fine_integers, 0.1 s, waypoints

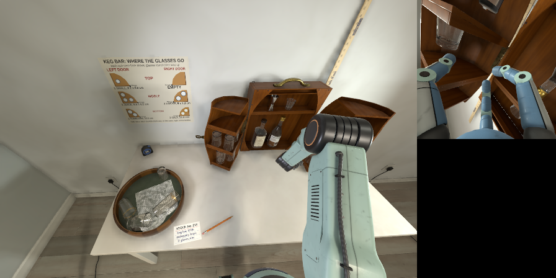R 597 -392 242, 58 -81 -3, 81 58 8, 56, tips 0 -68 147, 18 10 146, -17 9 147. Base. Head -3 43. Camera 53 206 784, 73 -4 -68, -5 -100 0
59656,-39220,24208,8116,14277,-6734,5620,0,-6836,14653,1803,1038,14639,-1679,920,14683,0,0,0,-497,7488

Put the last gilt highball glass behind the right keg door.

56843,-30003,22476,10184,15383,-4040,5704,0,-6858,14649,1802,1037,14602,-1637,904,14685,-24,18,8,-532,7516
